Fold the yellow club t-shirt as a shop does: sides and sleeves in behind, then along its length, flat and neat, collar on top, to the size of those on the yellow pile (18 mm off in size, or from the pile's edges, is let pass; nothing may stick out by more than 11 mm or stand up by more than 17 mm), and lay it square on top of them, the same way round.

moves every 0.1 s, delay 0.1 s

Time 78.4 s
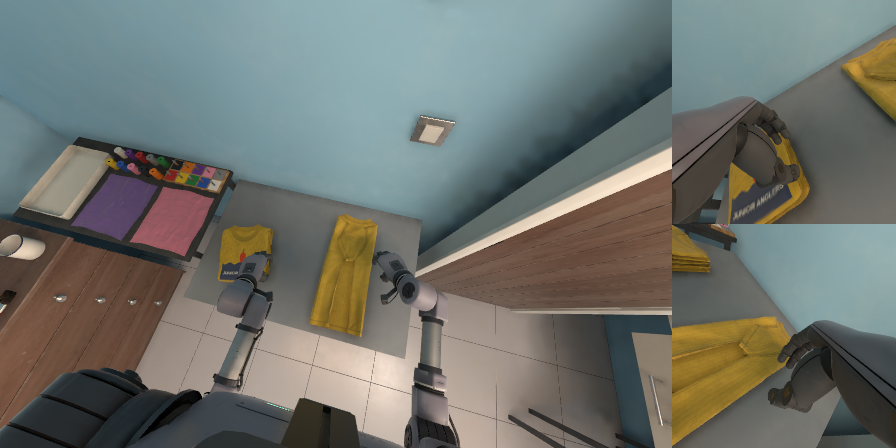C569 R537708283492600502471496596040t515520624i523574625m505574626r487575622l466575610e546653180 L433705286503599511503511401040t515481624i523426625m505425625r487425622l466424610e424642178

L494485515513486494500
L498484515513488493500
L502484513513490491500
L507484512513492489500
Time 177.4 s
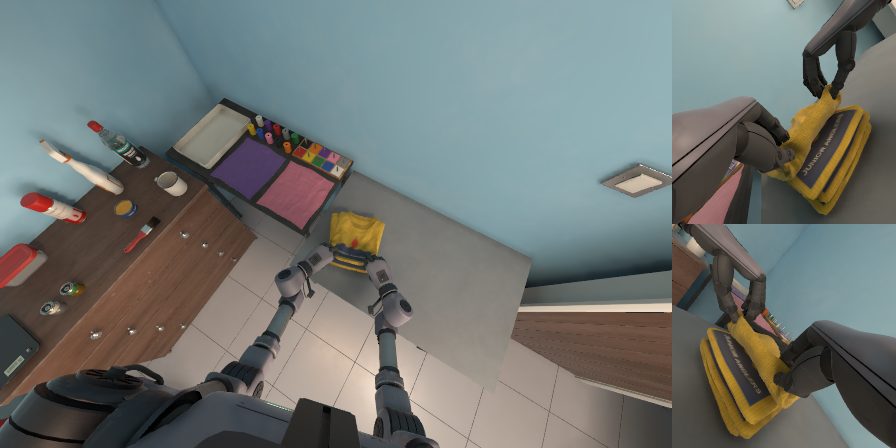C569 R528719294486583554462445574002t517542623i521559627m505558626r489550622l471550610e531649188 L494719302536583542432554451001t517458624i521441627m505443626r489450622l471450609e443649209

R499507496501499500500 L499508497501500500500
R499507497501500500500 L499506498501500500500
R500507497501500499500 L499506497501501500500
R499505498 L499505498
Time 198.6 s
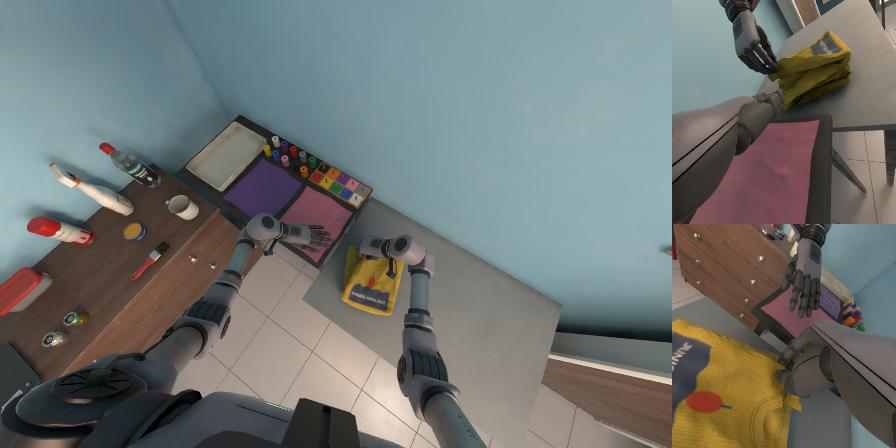C569 R531711296501600494413504549000t517546621i522561626m505559626r489553622l471553610e549649212 L469718310507600500400507498030t555396574i530357597m505346602r480355598l456378585e422647241

R504493494
R504494494500502501500
R505495494501503502500
R505496494
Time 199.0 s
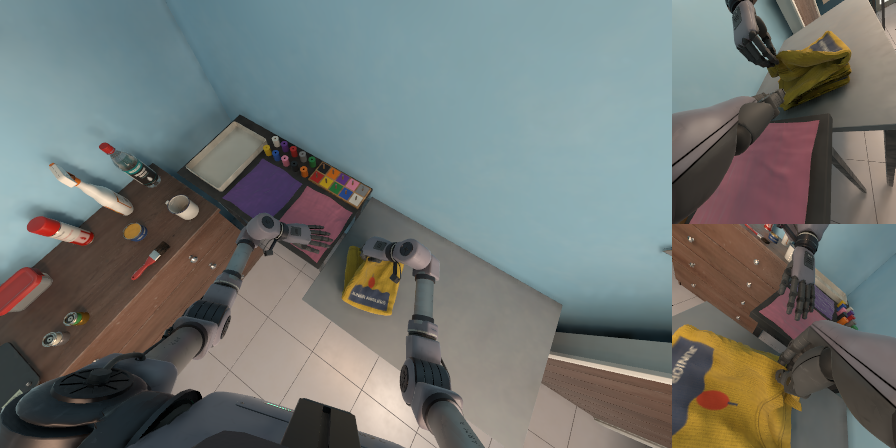C569 R532708293499600494414502552000t517546621i522561626m505559626r489553622l471553610e551650208 L469718310507600500400507498030t555396574i530357597m505346602r480355598l456378585e422647241

R504496495501502501500
R503496497500502501500
hold
hold
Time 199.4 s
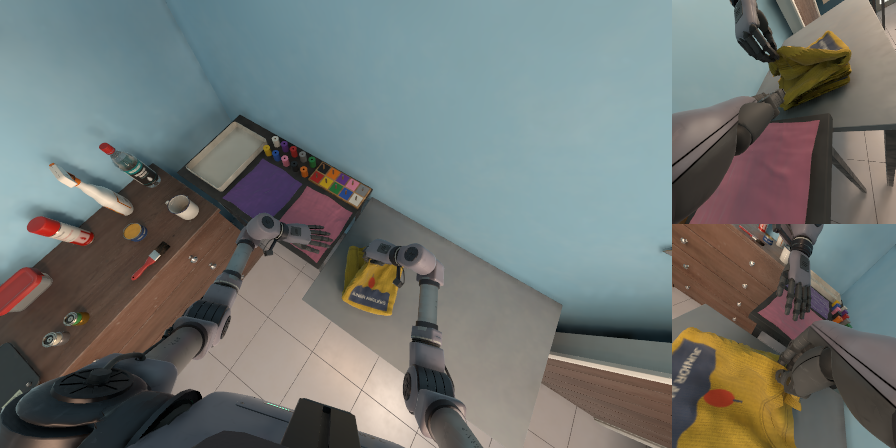C569 R534706291497600495416500554000t516546621i522561626m505559626r489553622l471553610e552650205 L469718310507600500400507498030t555396574i530357597m505346602r480355598l456378585e422647241

R500500500
hold
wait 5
L505501500500501500500
L510502499500502501500
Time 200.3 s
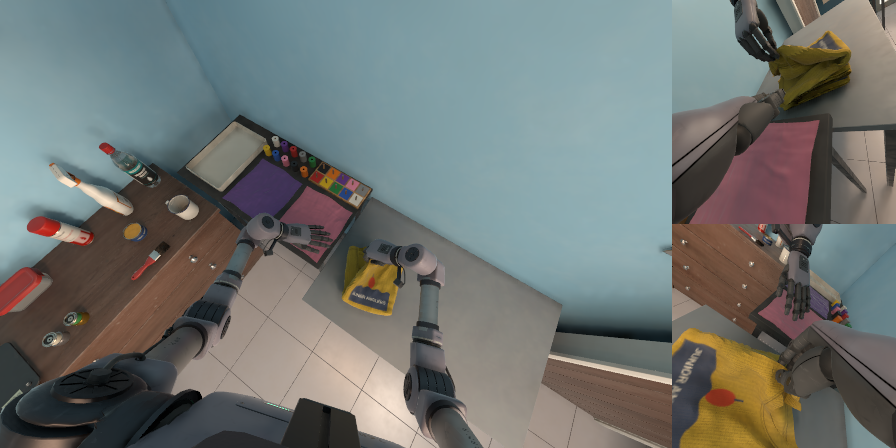C569 R534706291497600495416500554000t516546621i522561626m505559626r489553622l471553610e552650205 L469718310507600500400507498030t555396574i530357597m505346602r480355598l456378585e422647242

L513503499500503501500
L513504499500503500500
L515505498500503500500
L516505498500503501500
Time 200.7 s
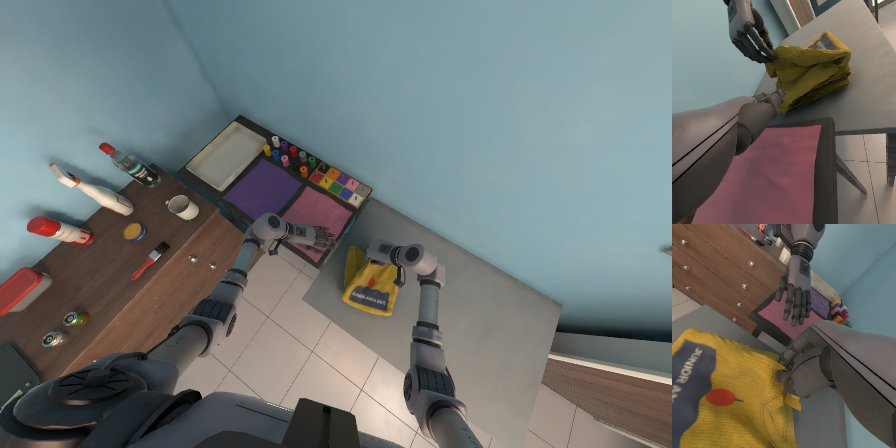C569 R534706291497600495416500554000t516546621i522561626m505559626r489553622l471553610e552650205 L475720310506600500400506502030t555396574i530357597m505346602r480355598l456378585e427648243

L517505498500504501500
L516506498500504500500
L515507497500505500500
L515508497500505501500
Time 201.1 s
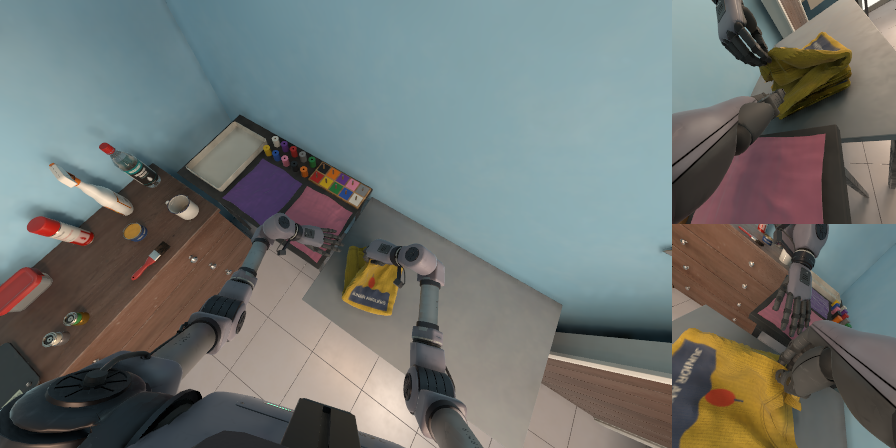C569 R534706291497600495416500554000t516546621i522561626m505559626r489553622l471553610e552650205 L481722309506600500400506507030t555396574i530357597m505346602r480355598l456378585e431648245

L515509497
L514510496500501500500
L512510496
L511510496
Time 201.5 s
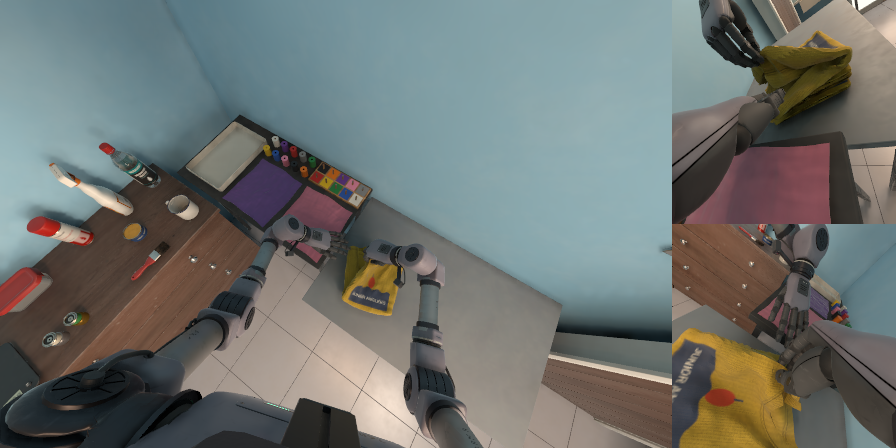C569 R534706291497600495416500554000t516546621i522561626m505559626r489553622l471553610e552650205 L488726307505600499401505512030t555396574i530357597m505346602r480355598l456378585e437647247

L510511496
L509511496
L506510498
L504509499
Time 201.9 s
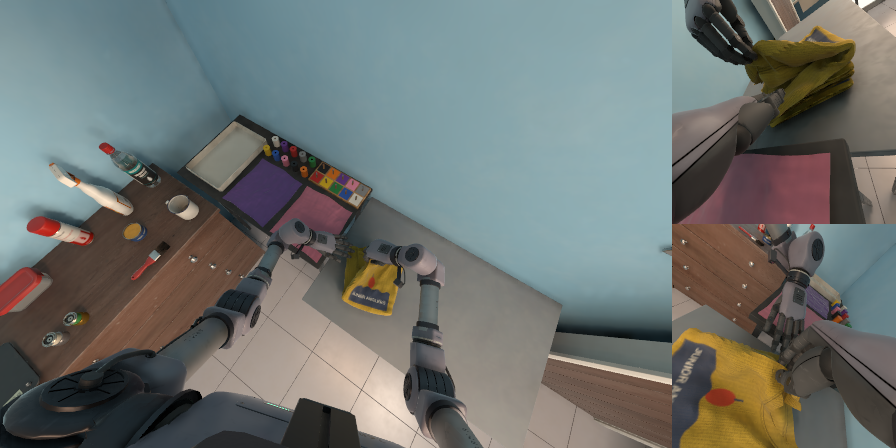C569 R534706291497600495416500554000t516546621i522561626m505559626r489553622l471553610e552650205 L491730306505600499401505512030t555396574i530357597m505346602r480355598l456378585e440647248

L503508500
L502508499
L501506500
L501505500
